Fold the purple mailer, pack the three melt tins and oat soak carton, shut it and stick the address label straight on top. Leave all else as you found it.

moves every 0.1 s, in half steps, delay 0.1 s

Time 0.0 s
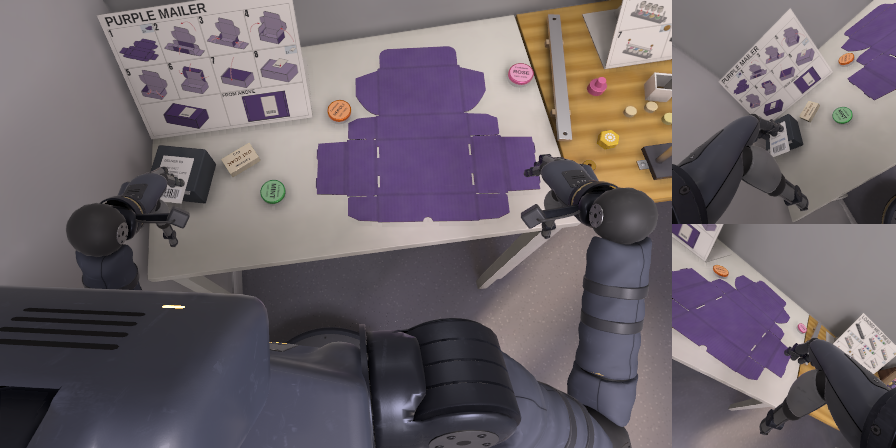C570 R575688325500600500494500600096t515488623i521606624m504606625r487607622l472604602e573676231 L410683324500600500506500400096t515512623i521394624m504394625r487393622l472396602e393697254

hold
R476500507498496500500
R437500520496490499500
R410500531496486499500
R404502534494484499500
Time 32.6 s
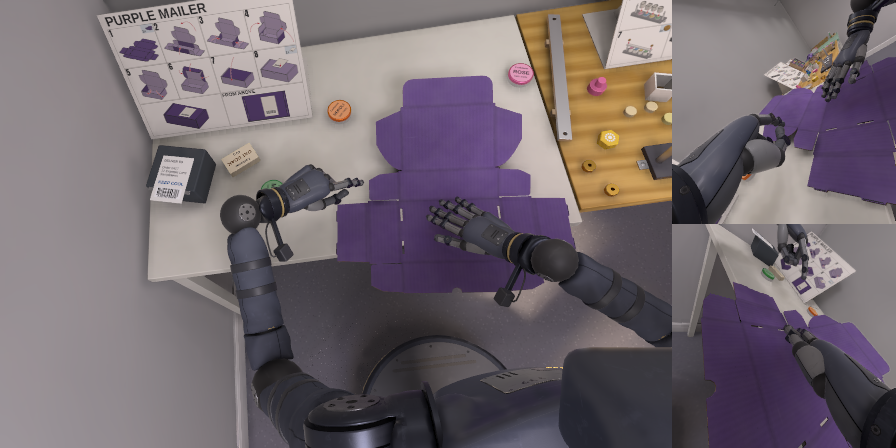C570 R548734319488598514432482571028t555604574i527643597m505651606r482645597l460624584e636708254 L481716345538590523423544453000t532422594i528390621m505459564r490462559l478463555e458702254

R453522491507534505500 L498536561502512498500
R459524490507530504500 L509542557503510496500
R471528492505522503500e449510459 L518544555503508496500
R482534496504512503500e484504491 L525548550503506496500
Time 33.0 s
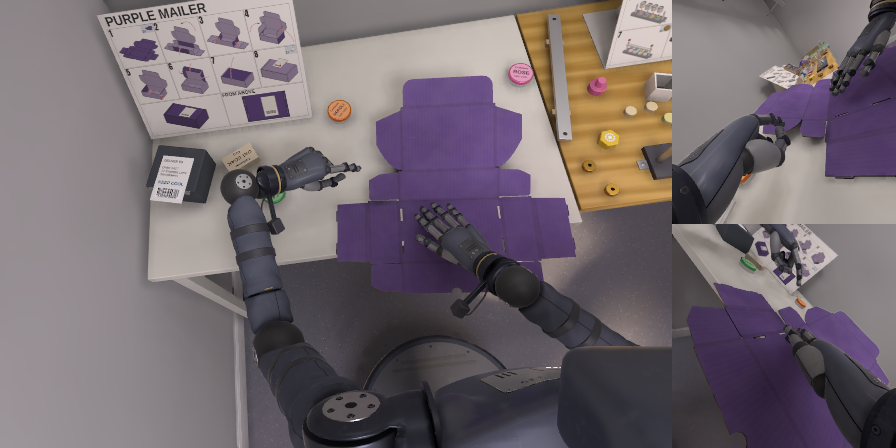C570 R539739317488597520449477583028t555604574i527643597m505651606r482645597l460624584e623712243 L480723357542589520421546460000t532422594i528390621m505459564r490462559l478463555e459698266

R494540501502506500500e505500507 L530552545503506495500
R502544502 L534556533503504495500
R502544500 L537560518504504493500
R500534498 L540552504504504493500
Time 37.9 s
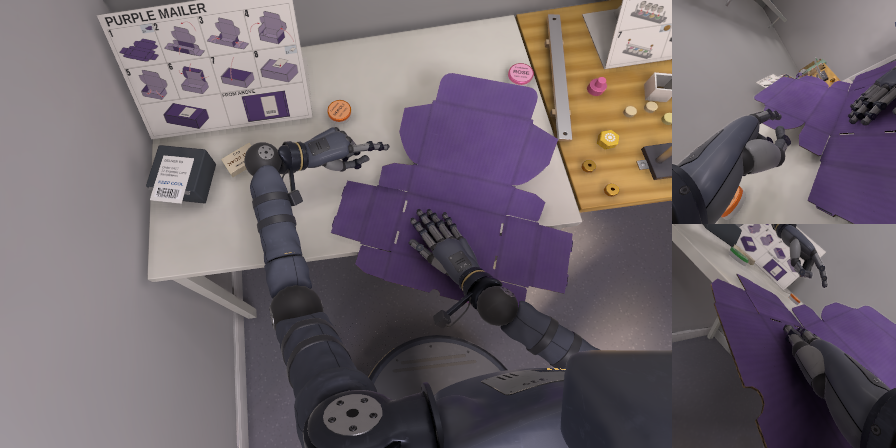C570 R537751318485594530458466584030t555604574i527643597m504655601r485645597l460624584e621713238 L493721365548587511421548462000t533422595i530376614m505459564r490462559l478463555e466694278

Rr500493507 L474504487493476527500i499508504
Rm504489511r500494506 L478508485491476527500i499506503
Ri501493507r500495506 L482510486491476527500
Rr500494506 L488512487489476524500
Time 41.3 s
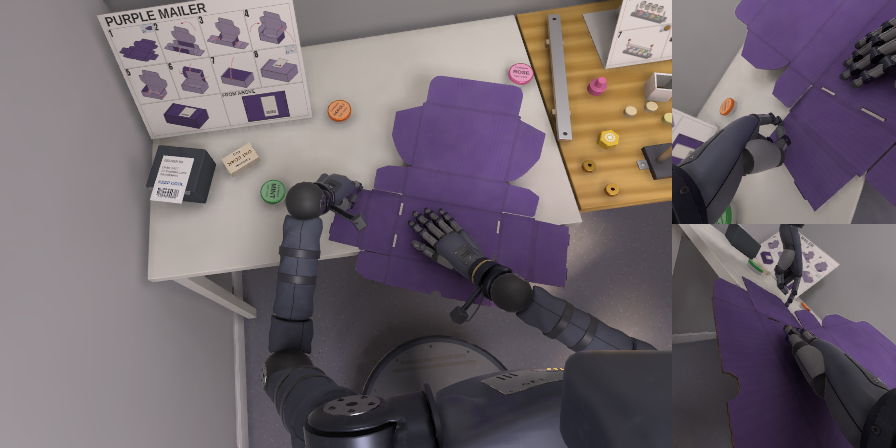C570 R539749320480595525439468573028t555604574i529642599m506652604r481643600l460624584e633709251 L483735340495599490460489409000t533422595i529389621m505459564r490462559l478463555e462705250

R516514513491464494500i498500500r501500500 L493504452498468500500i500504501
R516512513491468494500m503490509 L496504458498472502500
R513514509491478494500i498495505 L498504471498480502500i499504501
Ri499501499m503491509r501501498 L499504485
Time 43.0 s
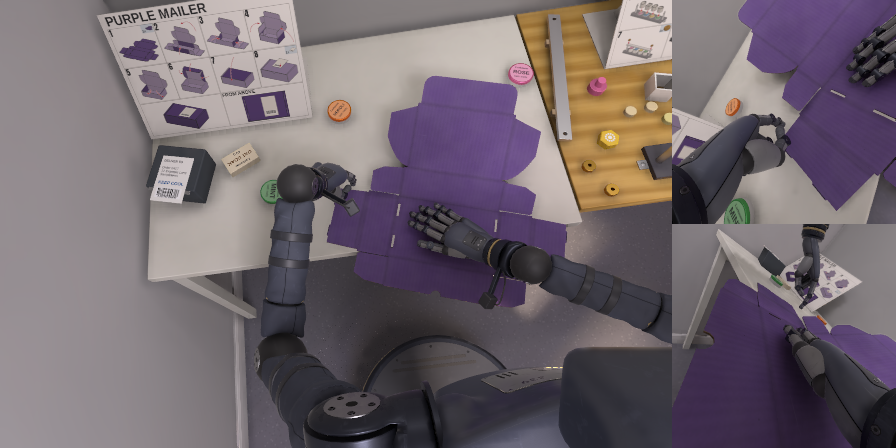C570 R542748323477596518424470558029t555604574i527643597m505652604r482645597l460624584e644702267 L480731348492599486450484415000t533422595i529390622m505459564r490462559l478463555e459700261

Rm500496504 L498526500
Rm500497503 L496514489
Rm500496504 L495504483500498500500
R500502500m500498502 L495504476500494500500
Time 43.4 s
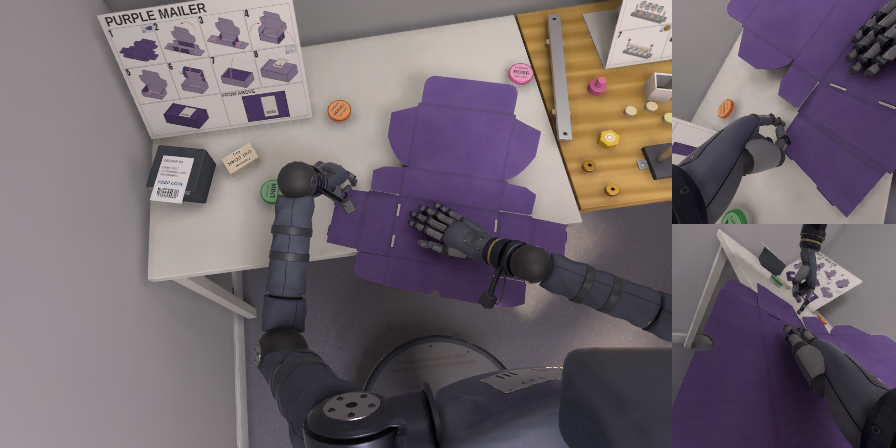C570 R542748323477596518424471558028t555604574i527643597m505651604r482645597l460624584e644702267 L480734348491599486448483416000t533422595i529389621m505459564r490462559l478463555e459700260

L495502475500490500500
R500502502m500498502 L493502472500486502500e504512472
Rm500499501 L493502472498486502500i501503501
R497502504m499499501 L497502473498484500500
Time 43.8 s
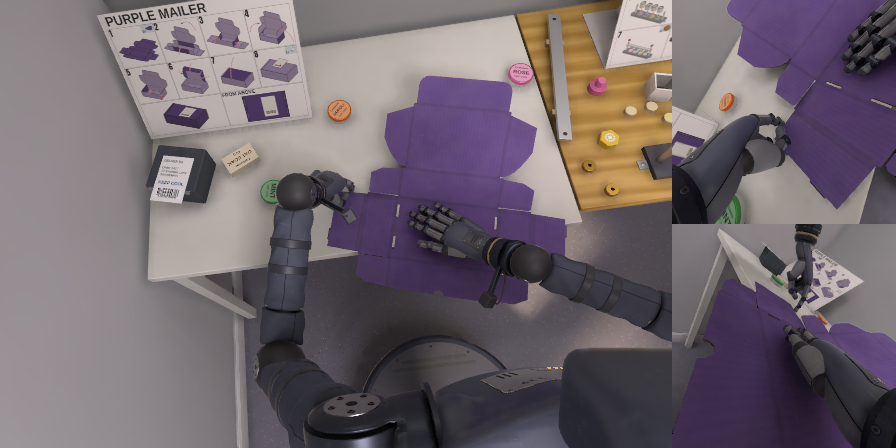C570 R542748323478596518424472558029t555604574i527643597m505652604r482645598l460624584e644702267 L479734344492599485453483413000t533422595i528388621m505459564r490462559l478463555e459702255

R497502504 L497502475498482500500i501504501
Rm499499501 L499502473500482500500
R499502504 L502502472500482502500i500504501
Rm499500500 L504502470498482502500i500504501
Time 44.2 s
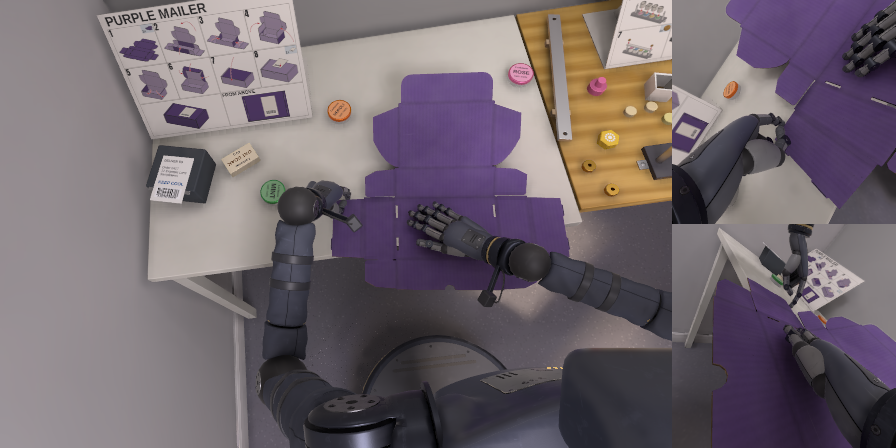C570 R541748324478596517424472558029t555604574i527643597m505652603r482645598l460624584e643702268 L478734338495599484465484408000t533422595i529389621m505459564r490462559l478463555e460704249

L504502472498482500500
R500500502 L503502476498484500500i500504502
L504502482498488500500i500504502
R500500502
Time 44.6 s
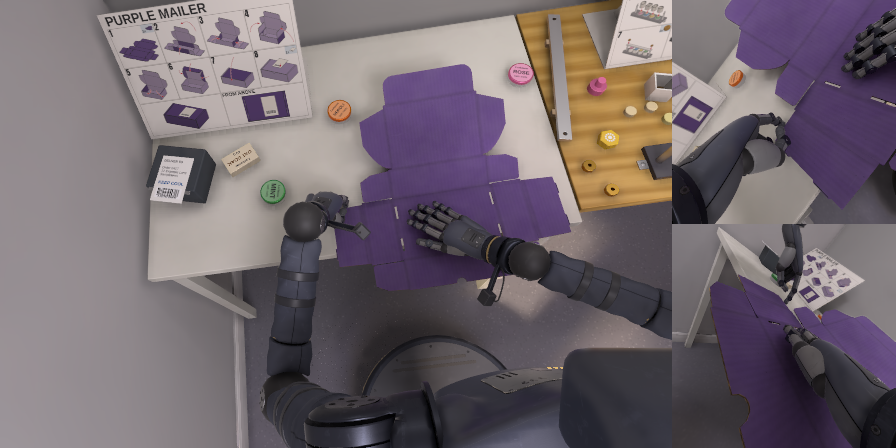C570 R541748324478596517424472558029t555604574i527643597m504653602r482645598l460624584e643702268 L479734332497599484479483404000t533422595i529390621m505459564r490462559l478463555e462706242

Li500503501
Li500503501
hold
R500492500 L497492504502502500500
R500478500m499500500 L492476511506502499500
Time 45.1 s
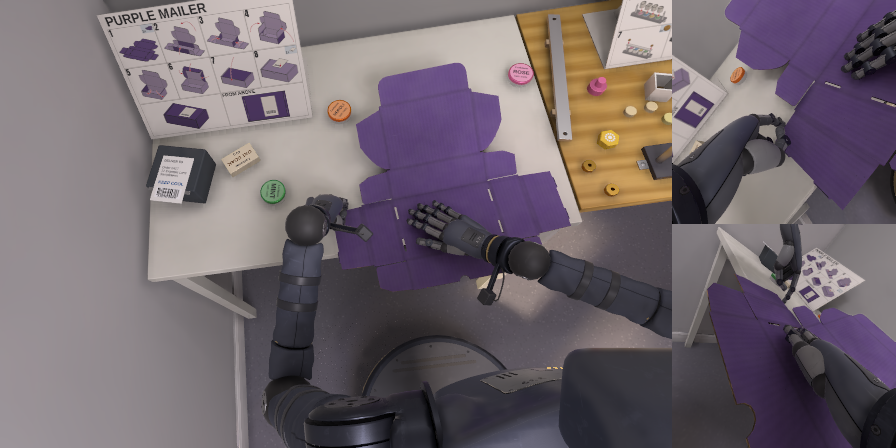C570 R541748324478596517424472558029t555604574i527643597m504653603r482645598l460624584e643701269 L479734331497599484480484403000t533422595i529391622m505459564r490462559l478463555e462706241

R507468497500498500500m500501499 L486470520513508496500i499500500
R514468491498494498500 L480480527518518493500i500498499
R526476483498492498500 L478492530520524490500i500497499
R535482478498490498500 L477500534523526488500
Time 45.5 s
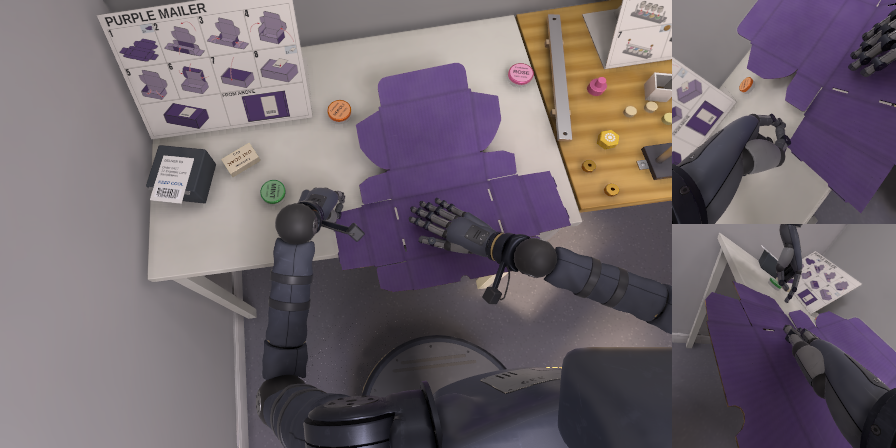C570 R543742323479596516422473556029t555604574i527643597m504653602r482645598l460624584e648698270 L476730336500600494471494405000t533422595i529392622m505459564r490462559l478463555e458705242

R544488472497486495500 L477504534523526488500
R551490467497482493500e558448514 L477504532525526489500
R556492464497482493500e561442512 L477504532525526489500
R556494464495482495500 L477504534523528488500
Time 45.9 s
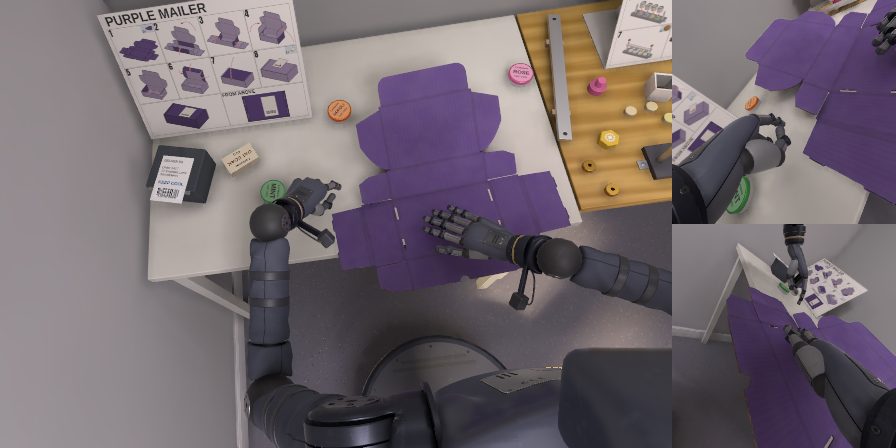C570 R553739317481597513415477548030t555604574i527643597m504653602r482645598l460624584e660688272 L472730344509599510453513413000t533422595i529390621m505459564r490462559l478463555e454702242

R556494464495482495500 L479506535523528488500
R556492464497482495500 L485510536521528486500
R556494464497482493500 L493514535518528483500
R554496466495482493500 L501516535516526483500
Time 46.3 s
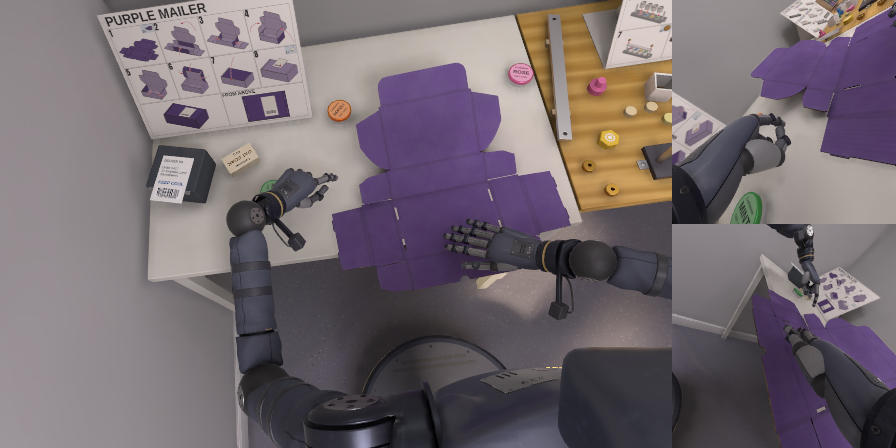C570 R564738310483598509409481538030t555604574i527643597m504653602r482645598l460624584e669678272 L468732351520596521440529425000t533422595i529390621m505459564r490462559l478463555e453701247

R547500471497484495500 L509520536516526483500
R537510477496488497500 L511524539514528480500
R526520483496492497500 L513524539512526480500
R516528491498496498500 L509522536512524482500
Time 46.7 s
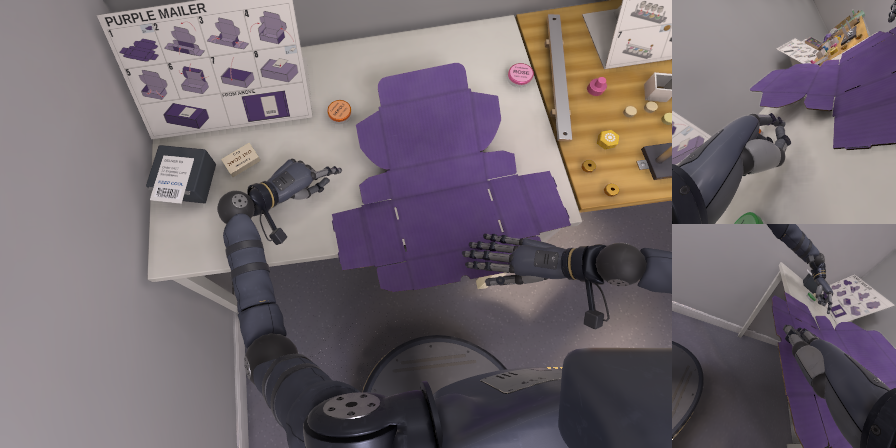C570 R575739302486599504405485527030t555604574i527643597m504653602r482645598l460624584e676667271 L470736360540588526432548445000t533422595i529390621m505459564r490462559l478463555e457697265

R509532496502498498500 L511520529511522484500
R502530500508498502500 L507510516
R500528502514500503500 L502504502500504498500
R499526504518500504500
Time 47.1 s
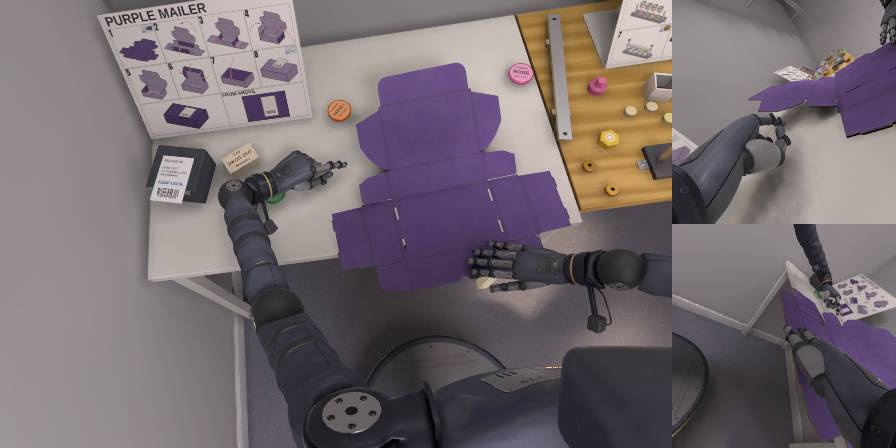C570 R577745302486599508404484525030t555604574i527643597m504653602r482645598l460624584e676670270 L473739365552582526431558457000t533422595i529390621m505459564r490462559l478463555e459690277

R499528504518500502500 L498500498500500500500
R499530504516500501500
R499530504516500501500m501498502
R499528506518500502500r500501499
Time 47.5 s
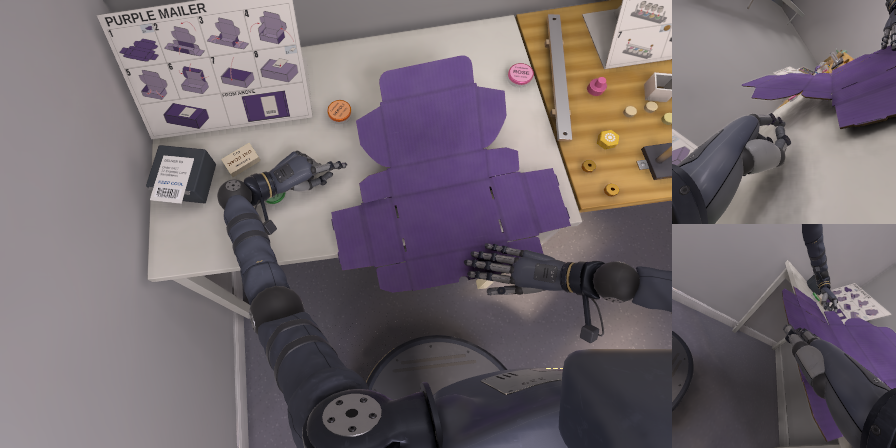C570 R577751303483597520405479522030t555604574i527643597m504655600r482645597l460624584e674675264 L473739365552582526431558457000t533422595i529390621m505459564r490462559l478463555e459690278

R499526504516500501500m501498502r500499500
R500516502m501498502
Rm501498502
R500500502500500500500m500499501
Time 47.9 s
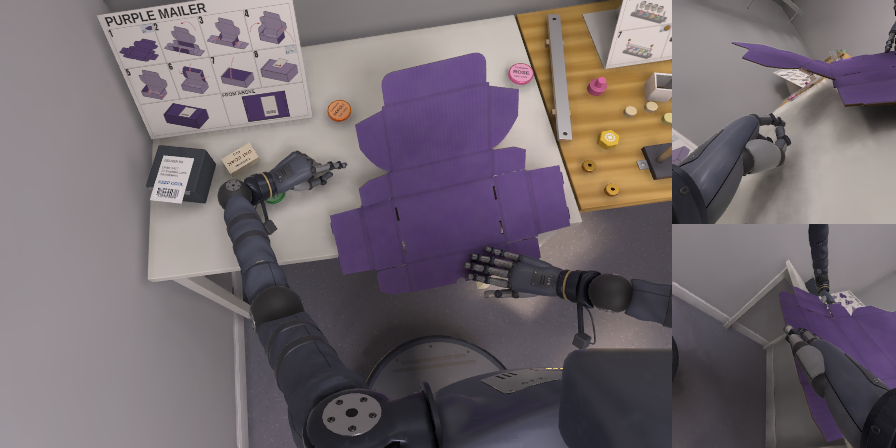C570 R576755304482594529405476520029t555604574i527643597m505653602r483645597l460624584e673678260 L473739365552582526431558457000t533422595i529390621m505459564r490462559l478463555e459690278

Rm500499502r500499501
Rm499500501r500499502
hold
Rr499499502
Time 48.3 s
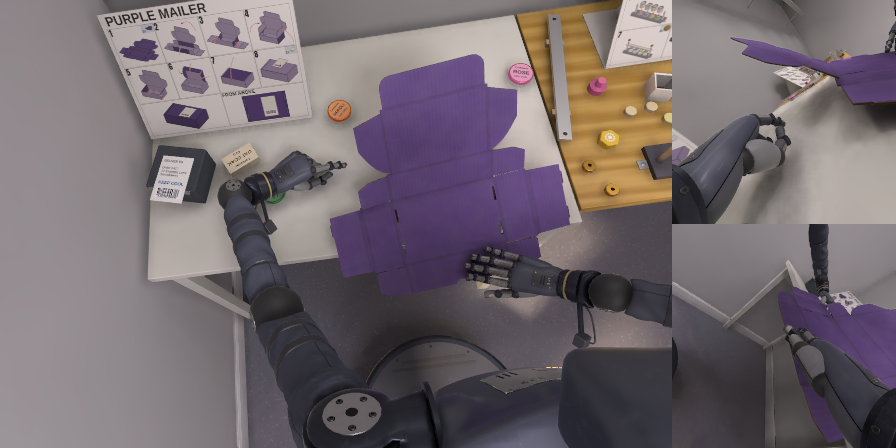C570 R576755304482594529405475520029t555604574i527643597m505653603r483645597l460624584e673678260 L473739365552582526431558457000t533422595i529390621m505459564r490462559l478463555e459690278

Rm499500499r499500500 L500500500
L500498498
hold
Rm499500500
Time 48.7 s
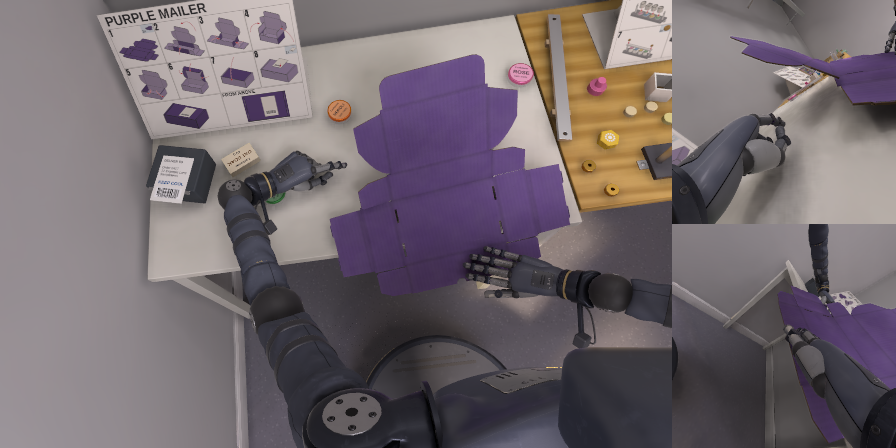C570 R576755304482594529405475520029t555604574i527643597m505653602r483645597l460624584e673678260 L473739365552582526430558457000t533422595i529390621m505459564r490462559l478463555e459690277

Rm499499501
Rm499499502
L520500504
Rm499500501 L551500510
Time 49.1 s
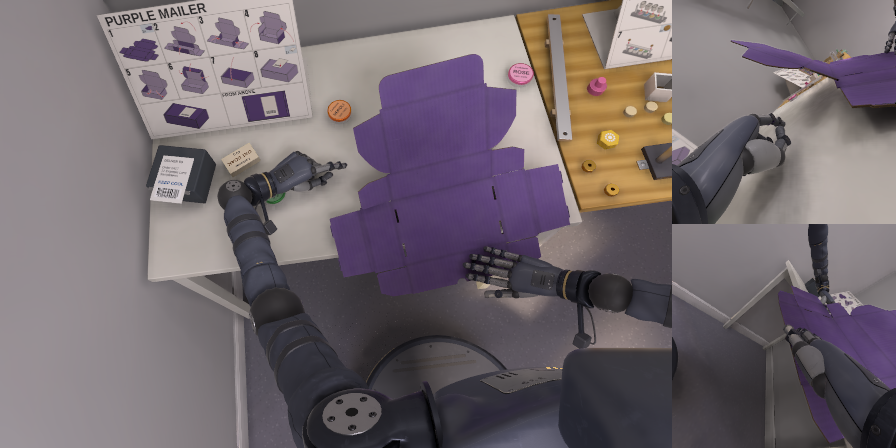C570 R576755304482594529405475520029t555604574i527643597m504653602r483645597l460624584e673678260 L473738365552582526431557457000t533422595i529390621m505459564r490462559l478463555e459691277

L573500515500502498500
Rm499501499 L576500515502502498500
L575502515503502496500
Rm499500500r499499501 L573504515501504494500
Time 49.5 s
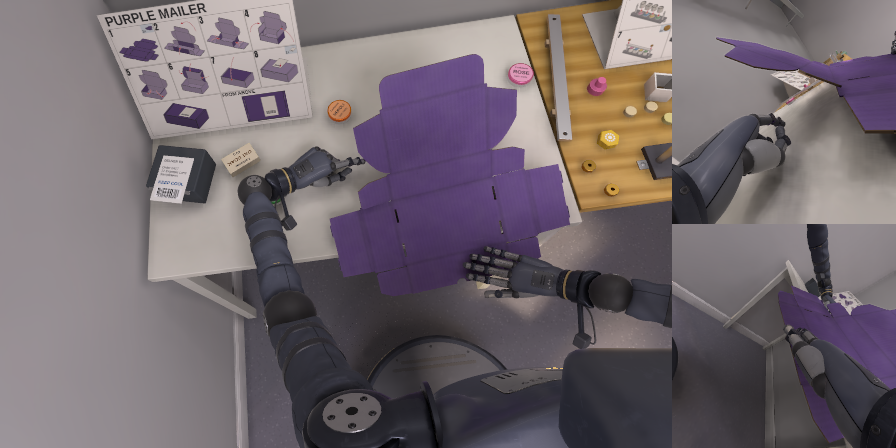C570 R576755304482594529405475520030t555604574i527643597m504654602r482645597l460624584e673678260 L486738367552581526431558458000t533422595i529390621m505459564r490462559l478463555e465694276

L569506514500506492500
Rm500499500 L566506515500506492500
R498488500494504499500 L549504512501504494500
R498470498484506499500m500500499 L524502505
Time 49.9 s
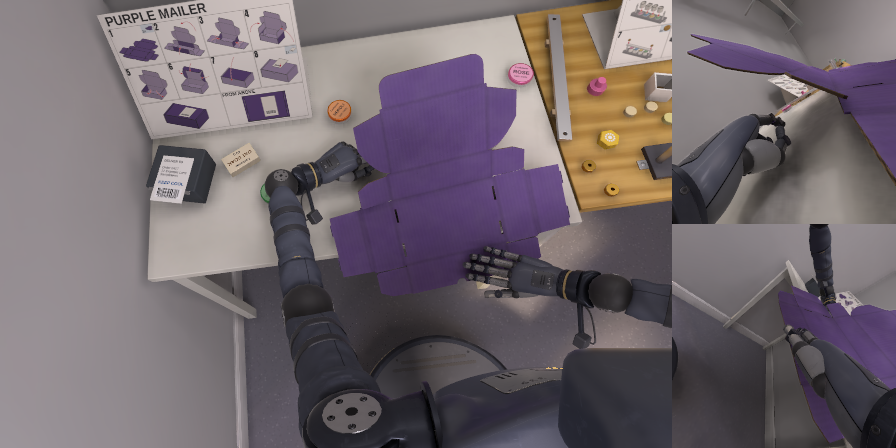C570 R576755304482594529405475520030t555604574i527643597m504654602r482645597l460624584e673678260 L501739370558578524432562460000t533422595i529390621m505459564r490462559l478463555e472694280

R497456495476508499500m500500499
R495452495474510499500m500499501
R486456497476512499500m500499501r501500500
R477462504481516502500
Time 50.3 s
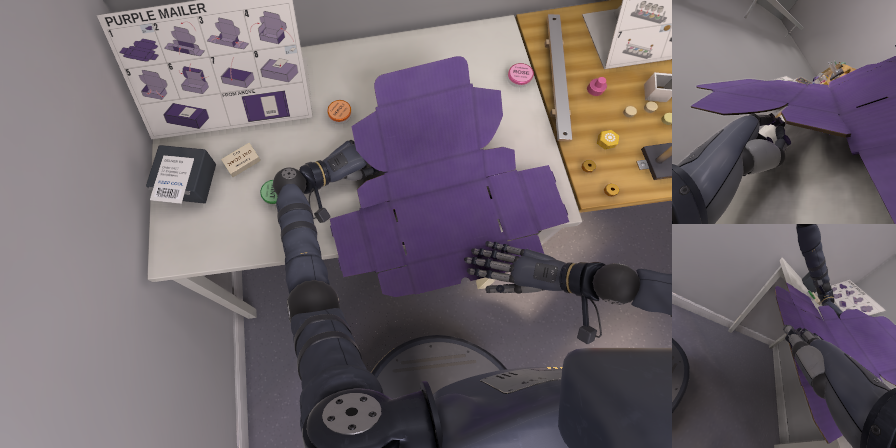C570 R576747303484597516406480529029t555604574i527643597m504653601r482644598l460624584e675673264 L504740371558578524432563461000t533422595i529390621m505459564r490462559l478463555e474694281

R456472516489522504500
R433482529497528504500
R417488538503534505500
R412490542505536505500
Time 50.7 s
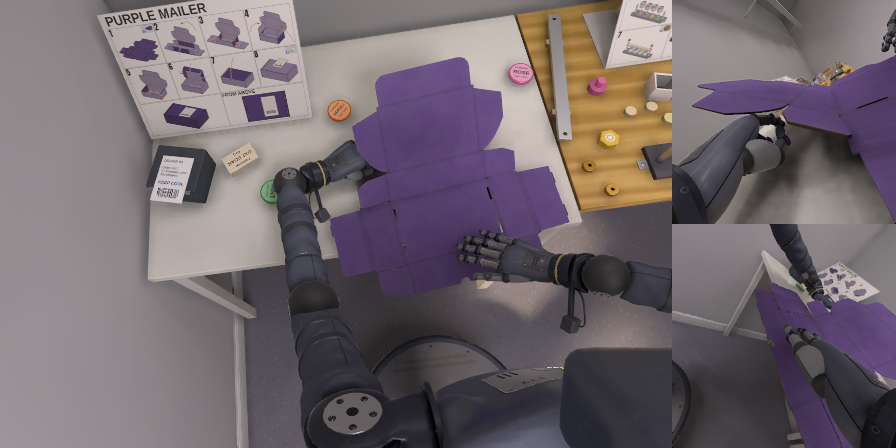C570 R564741307483598510414480547029t555604574i527643597m504653602r482644598l460624584e665687263 L504740371558578524432563461000t533422595i529390621m505459564r490462559l478463555e474694281

R410490543505538505500e396592481
R410490543505538505500e383584483
R416492540505534505500 L500500500
R426498534505530505500
